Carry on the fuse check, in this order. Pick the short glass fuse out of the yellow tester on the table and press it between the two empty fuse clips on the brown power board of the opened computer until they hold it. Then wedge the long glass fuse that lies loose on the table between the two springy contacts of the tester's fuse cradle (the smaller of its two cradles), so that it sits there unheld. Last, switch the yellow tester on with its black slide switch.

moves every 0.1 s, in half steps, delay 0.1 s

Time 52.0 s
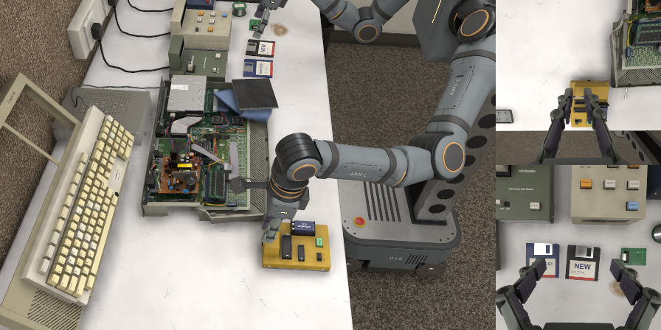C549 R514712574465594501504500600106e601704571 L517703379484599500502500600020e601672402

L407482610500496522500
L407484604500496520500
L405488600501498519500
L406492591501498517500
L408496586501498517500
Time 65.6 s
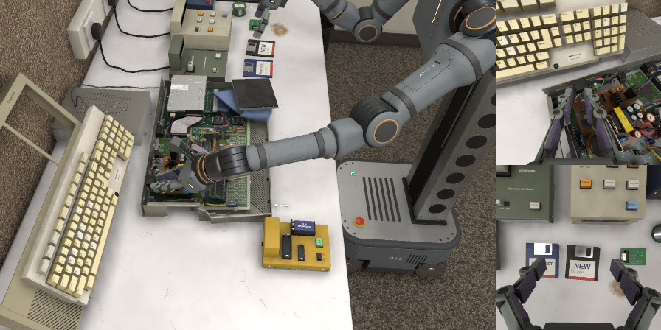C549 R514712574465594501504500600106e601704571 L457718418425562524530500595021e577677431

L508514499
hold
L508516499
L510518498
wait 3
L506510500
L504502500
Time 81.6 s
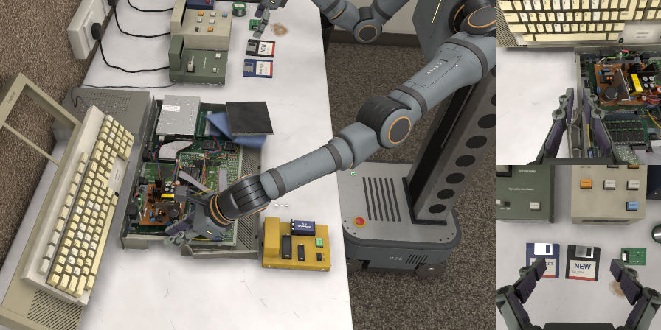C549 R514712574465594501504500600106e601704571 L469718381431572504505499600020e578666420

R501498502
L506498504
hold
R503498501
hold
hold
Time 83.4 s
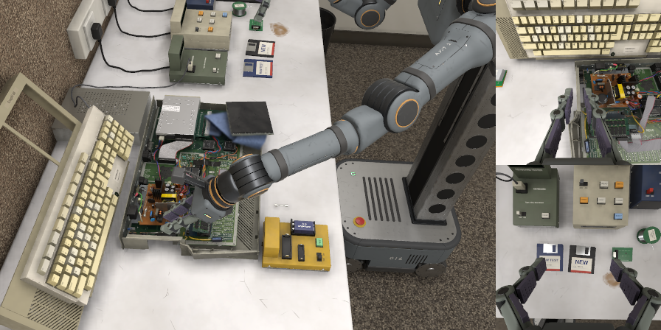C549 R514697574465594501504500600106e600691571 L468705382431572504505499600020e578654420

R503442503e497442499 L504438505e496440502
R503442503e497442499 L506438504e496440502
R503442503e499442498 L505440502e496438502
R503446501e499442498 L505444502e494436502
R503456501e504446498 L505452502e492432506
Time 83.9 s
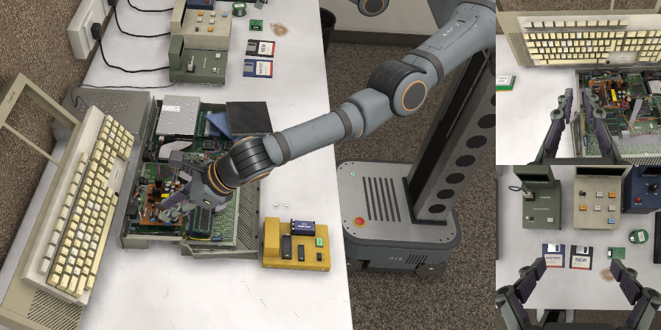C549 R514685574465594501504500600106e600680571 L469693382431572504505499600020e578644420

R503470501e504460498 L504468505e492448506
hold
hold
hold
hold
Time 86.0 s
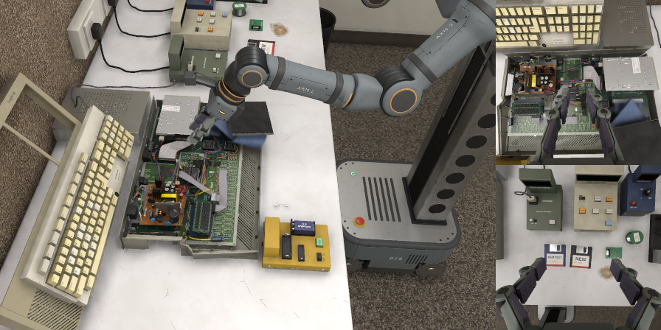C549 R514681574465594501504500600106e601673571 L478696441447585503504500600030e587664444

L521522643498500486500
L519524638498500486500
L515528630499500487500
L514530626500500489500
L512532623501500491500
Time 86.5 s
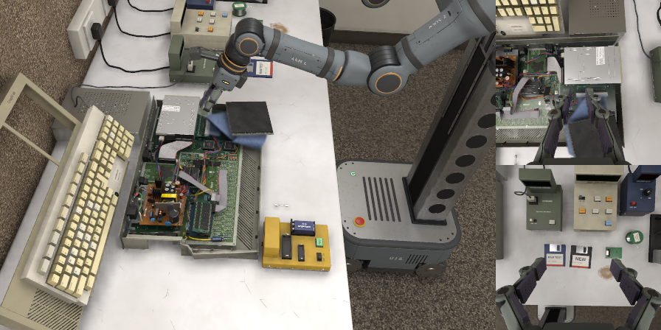C549 R514681574465594501504500600106e601673571 L481700469456590501504501600026e586666464

L511534619501500491500
L511534610501500491496
L509538589
L508542566500502496500
L506544541
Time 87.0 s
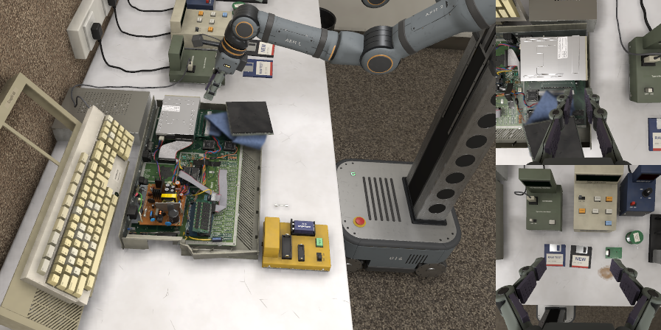C549 R514681575465594501504500600106e601673571 L483708491461592501503500600022e585662478

L504540524
L503528512
L502516506
hold
hold
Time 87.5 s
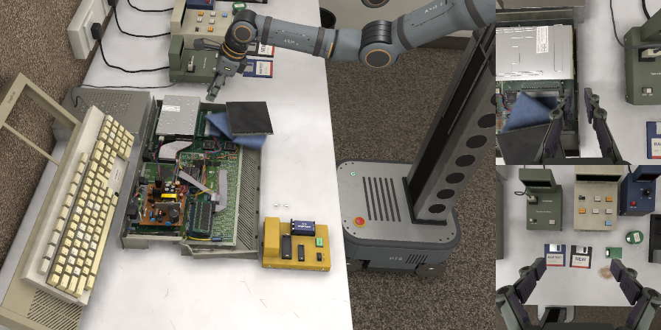C549 R514681575465594501504500600106e601673571 L483715497462593501504500600022e585661481

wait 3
L503498497
hold
hold
L501498497
hold
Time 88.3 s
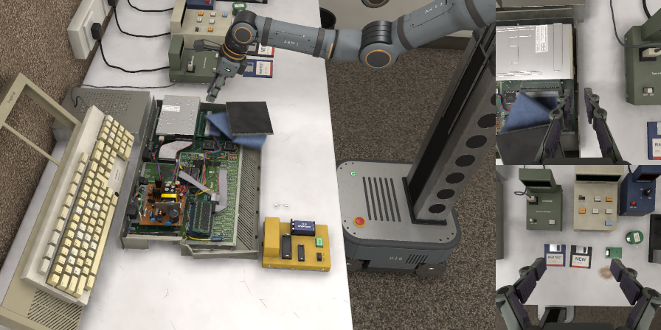C549 R514681575465594501504500600106e601673571 L483715497462593501504500600022e585661481

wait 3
L502508499500500500492
L499518498
L499530498
L497534499
L497534499
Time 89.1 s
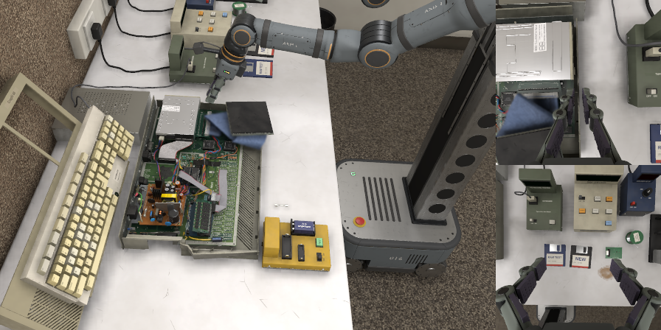C549 R514681575465594501504500600106e601673571 L483718497462593501504500600014e584661480

L497530499
L500520500
hold
hold
hold
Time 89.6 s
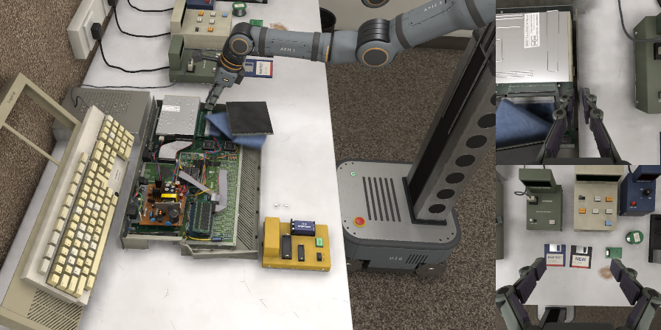C549 R514681575465594501504500600106e601673571 L482724497462593501504500600014e583659479

L504498498
hold
L504498498500500500486
hold
hold
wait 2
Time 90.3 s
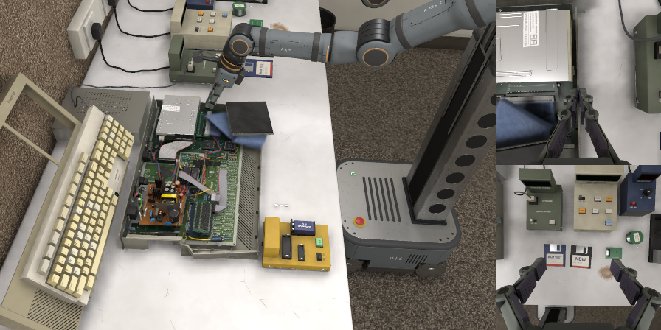C549 R514681575465594501504500600106e601673571 L482724497462593501504500600003e583659479

hold
L502496499500500500500
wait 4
L502492499
L501486497
L500480496
L499476492
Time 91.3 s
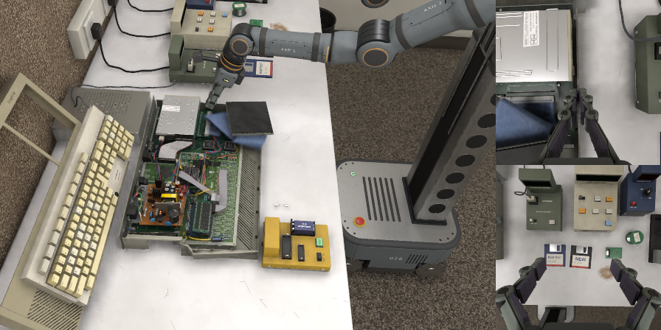C549 R514681575465594501504500600106e601673571 L482724497463593501504500600003e583660479

L498474486
L497474477
L496476465
L496480454
L495482448
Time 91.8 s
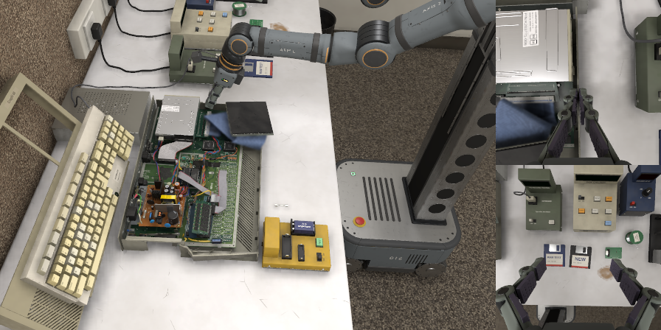C549 R514681575465594501504501600106e601673571 L482723495464593502504499600003e583660478

L496482445
L496482439
L496480434
L496482434
L495482441
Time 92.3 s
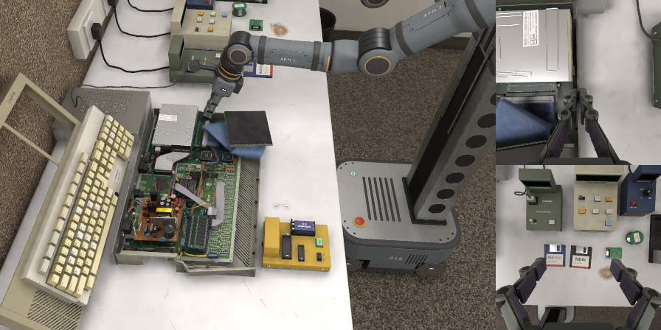C549 R514681575465594501504500600106e601673571 L481723485464593502505499600003e583662474

L497482458
hold
L500482485
hold
hold
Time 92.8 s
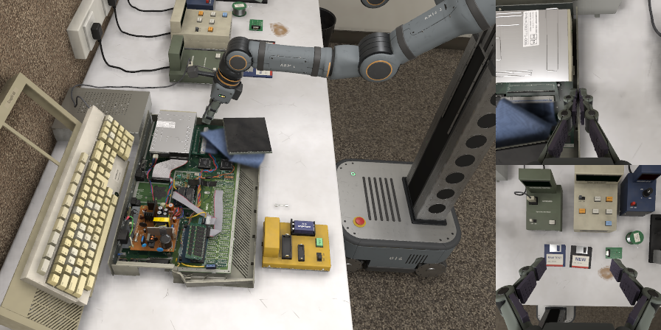C549 R514681575465594501504500600106e601673571 L481723480464593502505499600003e583662470

hold
L498482475
L497482458
L495482437
L494482424
L496482417
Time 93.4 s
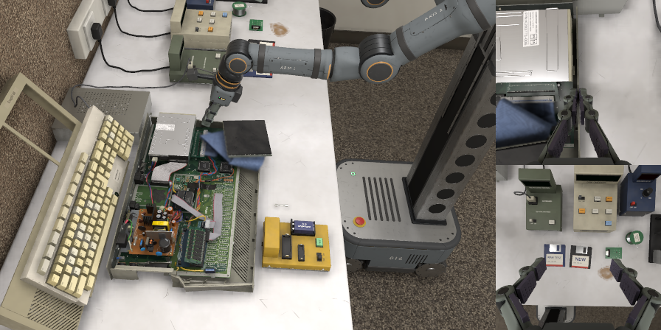C549 R514681575465594501504500600106e601673571 L481723476464593502505499600003e583662468

L495482415
L494484418
L494484424
L496488439
L496490454
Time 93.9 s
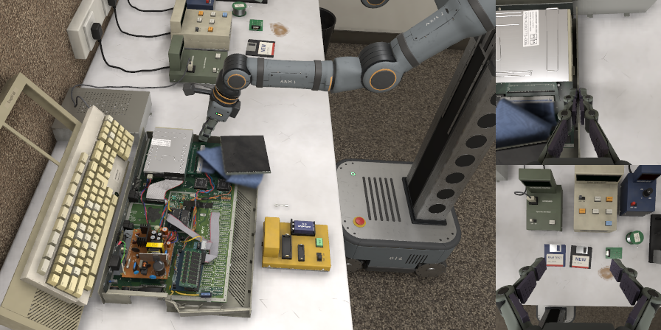C549 R514681575465594501504500600106e601673571 L480723462464593503505499600003e582662460

L497494467
L496494476
L497494477
hold
hold
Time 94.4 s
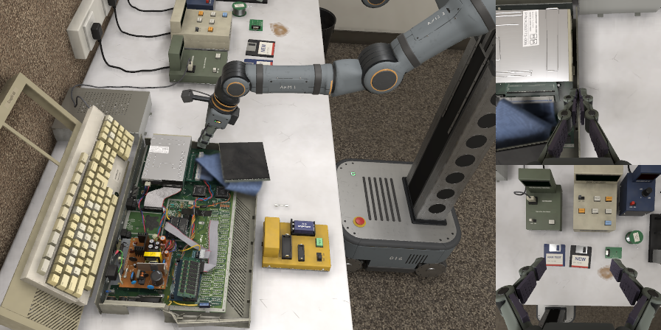C549 R514681575465594501504500600106e601673571 L479724458464593503505499600003e581661457

hold
L500496489
L502496499497496503510
L503496501497496503509
L503496501
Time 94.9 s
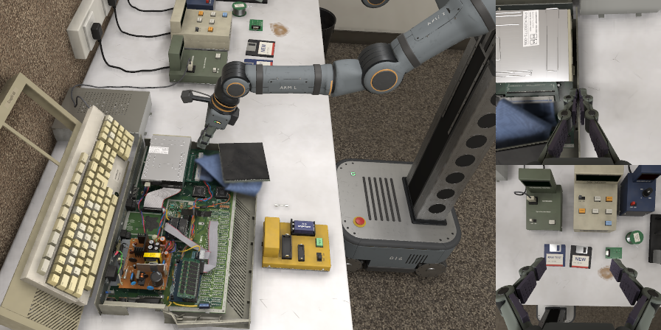C549 R514681575465594501504500600106e601673571 L479724458464593503505499600003e581661457

hold
hold
R503498501 L503498503
R503498503 L503496503
R503498501 L503494501
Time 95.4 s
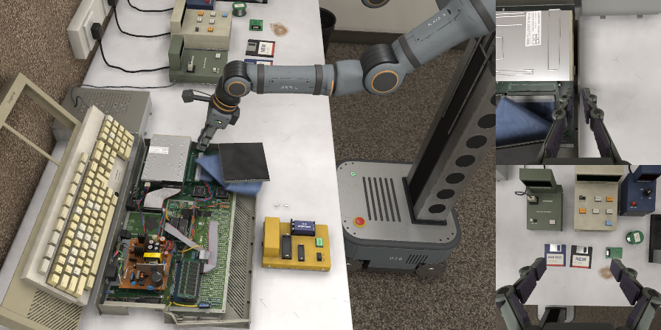C549 R514681574465594501504500600106e601673571 L479724457462593501504500600015e582662458

L504490500
L504476500
L504460500
L504432500
L509410496
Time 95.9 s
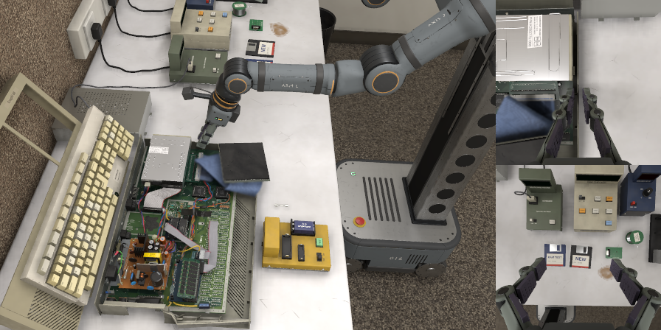C549 R514681574465594501504500600106e601673571 L479721458462593501504500600015e582662458

L525404481500500496500
L547412461500500489500
L572440435499500483500
L593468418500500478500
L606488406499500477500
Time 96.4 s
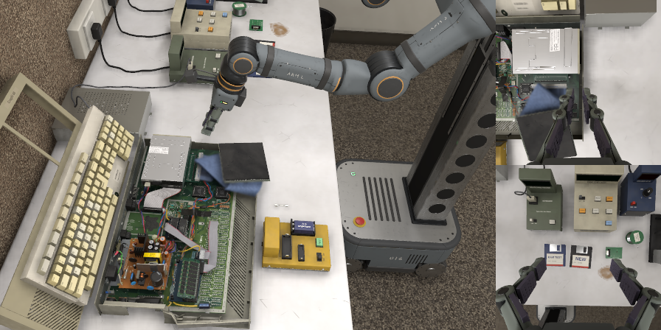C549 R514681574465594501504500600106e601673571 L483706455464593501504500600015e585664454

L612496401498502475500
L614500398500502474500
L613502398499500472500
L609506402500500474500
L603512409498500475500
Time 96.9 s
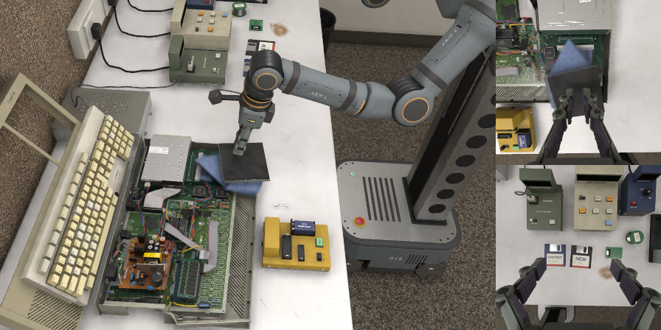C549 R514681574465594501504500600106e601673571 L503704437479598501504500600015e596668437

L589522424500500478500
L576530438499500483500
L561542455498500486500
L552548463500500489500
L544554471498500490500
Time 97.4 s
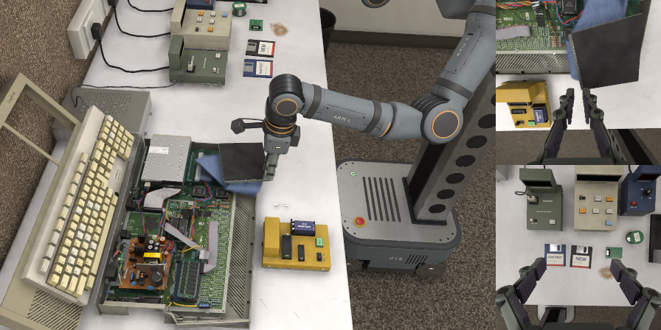C549 R514681574465594501504500600106e601673571 L520708421492600501504500600015e606667424

L541556474499500492500
L536552478500500494500
L530544483500500496500
L521530489
L511514495499500498500
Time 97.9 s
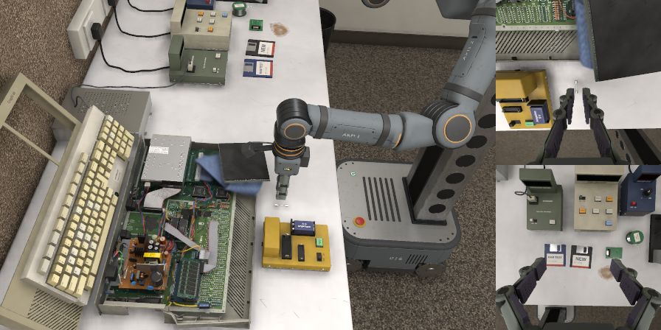C549 R514681574465594501504500600106e601673571 L528719415499600500504500600015e611667421

hold
hold
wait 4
L502496504
hold
hold
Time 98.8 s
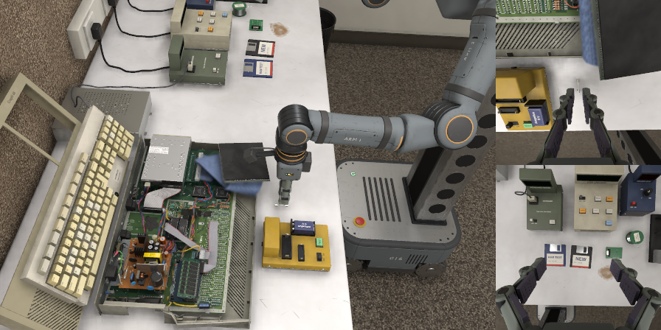C549 R514681574465594501504500600106e601673571 L530722414500600500504500600015e612668421

hold
hold
L501512502
L500526500500498500500
L500534500
L500534500
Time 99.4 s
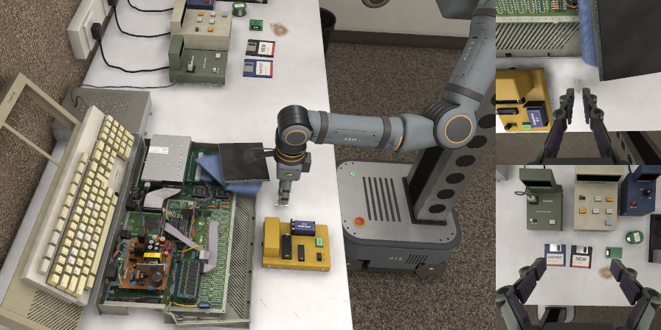C549 R514681574465594501504500600106e601673571 L530723414500600500504500600015e611668422

L500528500
L503522501
hold
hold
hold
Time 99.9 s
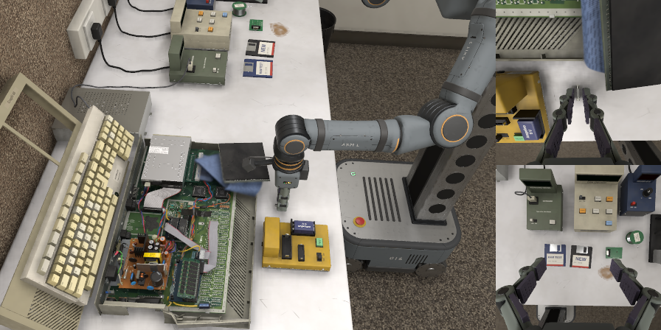C549 R514681574465594501504500600106e601673571 L530729414500600500503500600015e611669424

hold
hold
L500498500500498500500
L500498500500498500485
hold
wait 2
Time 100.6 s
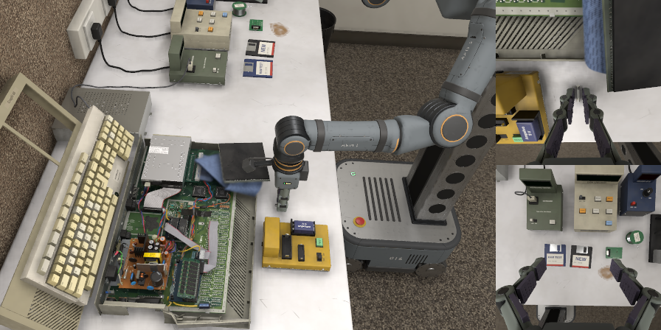C549 R514681574465594501504500600106e601673571 L530730414500600500502500600011e611669424

L503500501
hold
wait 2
L504482498500494500500
L507462495500486500500
L509434490500476500500
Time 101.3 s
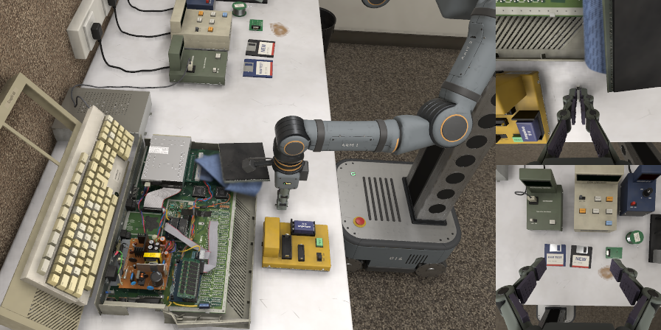C549 R514681574465594501504500600106e601673571 L530729414500600500502500600005e611669424

L512416482500468500500
L513422475500460500500
L515438468500454500500
L515460463500450500500
L514474462500448500500
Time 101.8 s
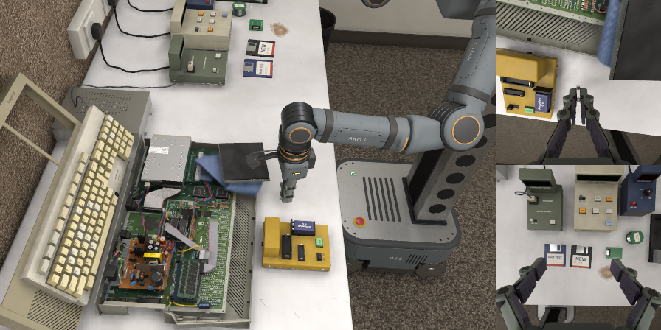C549 R514681574465594501504500600106e601673571 L531717410500600500480500598005e613665416

L515484459500448500500
L516490456500448500500
L517492454500448500500
L517492452500448500500
L517492452500448500500
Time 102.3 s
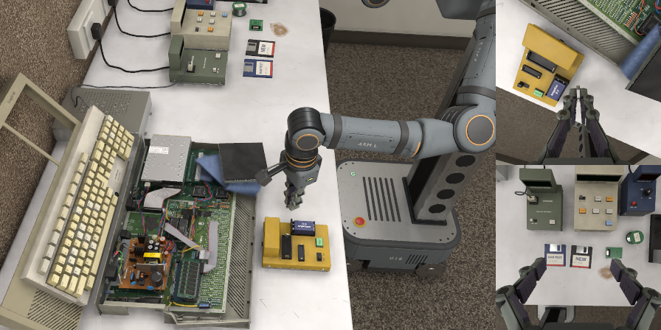C549 R514681574465594501504500600106e601673571 L534713402500600500448500585005e615660410

L515494453500446500500
L515494453498446501500
L516498454498446501500
L514500455498448501500
L512502456500448500500
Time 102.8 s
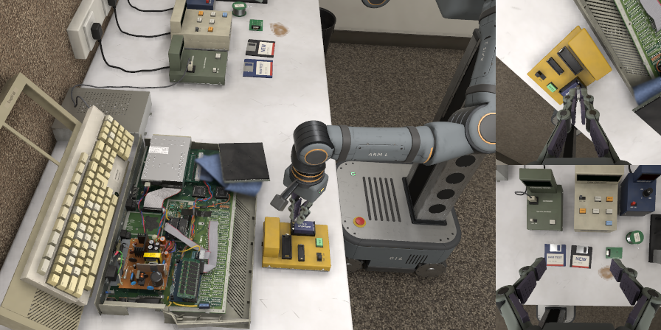C549 R514681574465594501504500600106e601673571 L536713393500600500423500564005e617655405

L510506457500448500500
L506508458501446502500
L506510458500446500500
L506512458498448501500
L506512463498452501500
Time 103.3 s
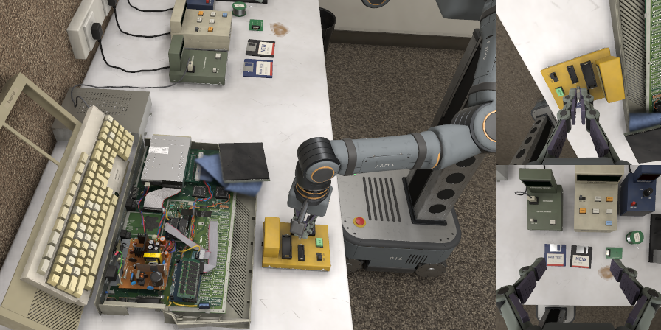C549 R514681574465594501504500600106e601673571 L538715384500600500404500529005e617652403

L505510470498460501500
L503506481
L502502490500486500500
hold
hold
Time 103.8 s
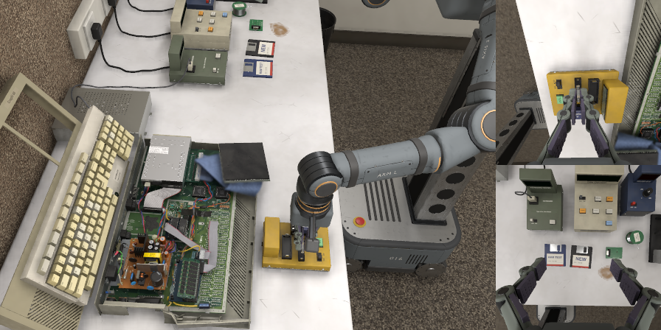C549 R514681574465594501504500600106e601673571 L538717378500600500400500505005e616652403

hold
hold
L503506501
L503516503
L503520503
L503518501
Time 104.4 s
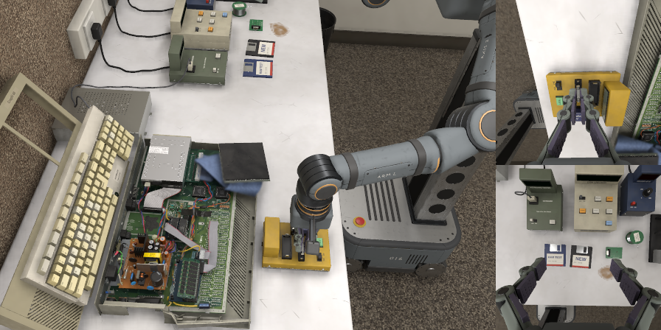C549 R514681574465594501504500600106e601673571 L539719378500600500400500504005e615653404

hold
hold
hold
hold
L501500502
L501502502
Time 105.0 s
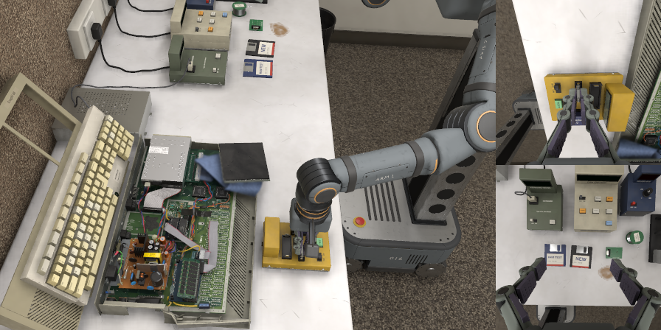C549 R514681574465594501504500600106e601673571 L539721378500600500400500504005e615654405

L501504502
L503504501
L503506501
L503508503
L503512503
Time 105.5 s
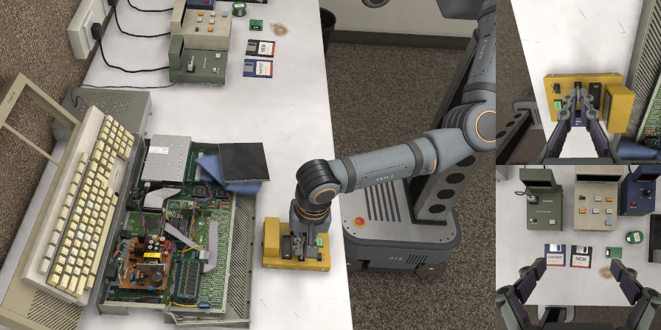C549 R514681574465594501504500600106e601673571 L538721378500600500400500504005e614654405

L503514501
L503516501500500500500
L503516501
L503514503
hold
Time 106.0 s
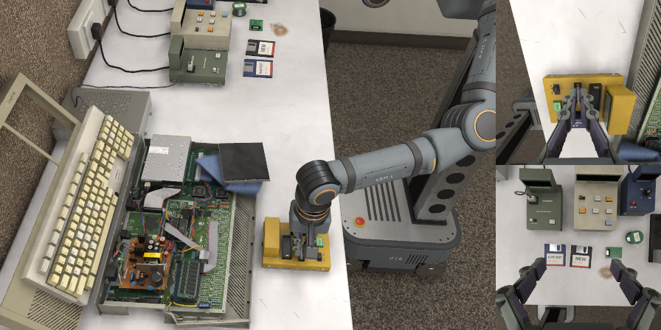C549 R514681574465594501504500600106e601673571 L538722377500600500400500504005e614654406

hold
L503510503
L503506503
L503502503
L503498503500500500510
L503498503500500500507
hold
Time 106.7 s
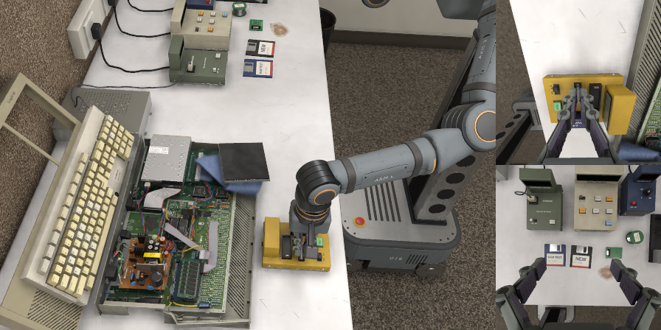C549 R514681574465594501504500600106e601673571 L538722378500600500400500504005e614654405

hold
hold
hold
hold
L503494501
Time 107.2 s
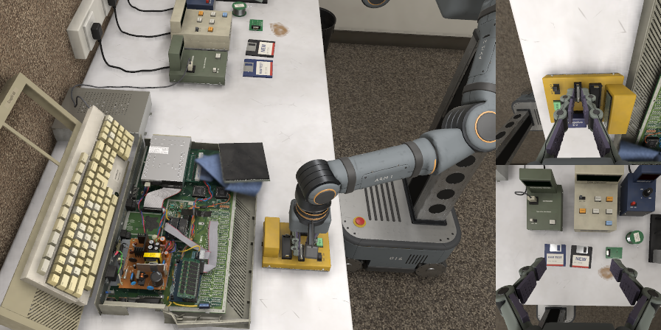C549 R514681574465594501504500600106e601673571 L538722378500600500400500504013e615654405

L503490501
L503486501
L503484501
hold
hold
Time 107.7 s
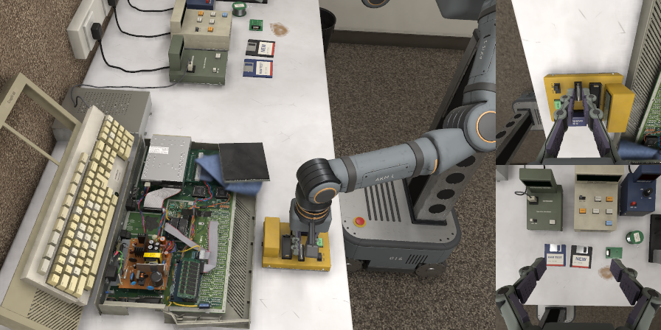C549 R514681574465594501504500600106e601673571 L538721378500600500400500504013e615654405

hold
L503496503500500500487
hold
hold
L503498501
hold
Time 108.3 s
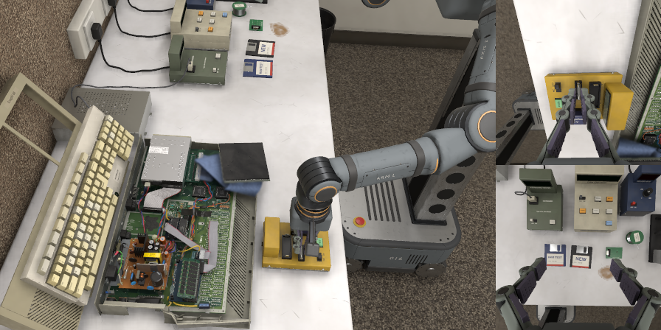C549 R514681574465594501504500600106e601673571 L539720378500600500400500504003e615653404

hold
hold
hold
L501500502
L501502502
L501506502
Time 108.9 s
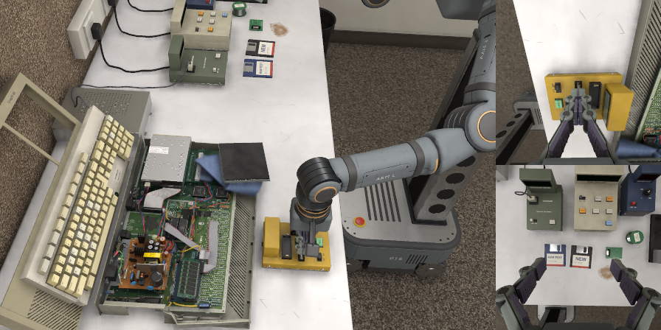C549 R514681574465594501504500600106e601673571 L539720378500600500400500504000e615653404

L501506502
L503506501
L503506501
L503510501
L503512501
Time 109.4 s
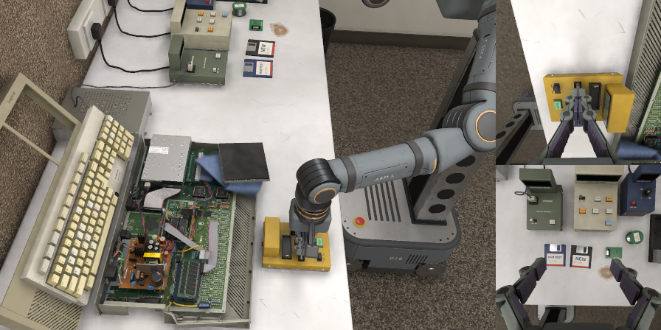C549 R514681574465594501504500600106e601673571 L538721378500600500400500504000e615654405

L503514501
L503516501
hold
hold
hold
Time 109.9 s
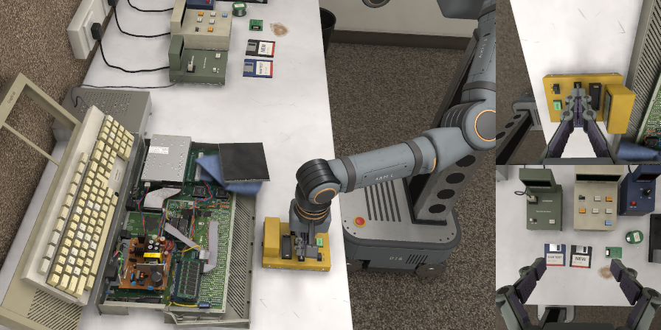C549 R515681575465594501504500600106e601673571 L538722378500600499400500504000e614654406

L504506500
L505496502
L505486502
L509476501
L524472494
L541476489
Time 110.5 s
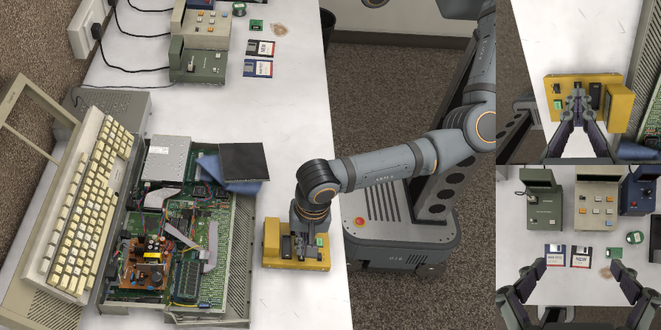C549 R514681574465594501504500600106e601673571 L538721377500600500400500504000e615654404

L555488486
L557496485
L544502490
L528508495
L514506498
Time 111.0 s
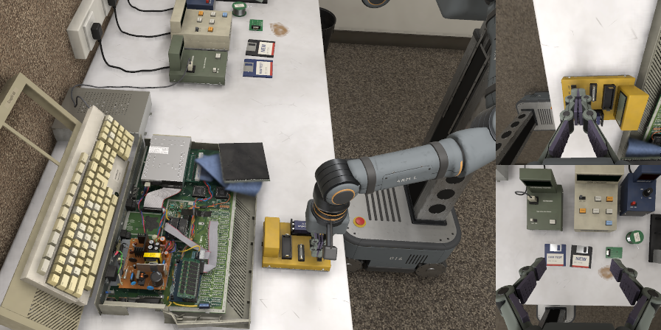C549 R514681574465594501504500600106e601673571 L547719375500600499400500504000e624647398

hold
hold
hold
L504502500
L503506501
L503508501
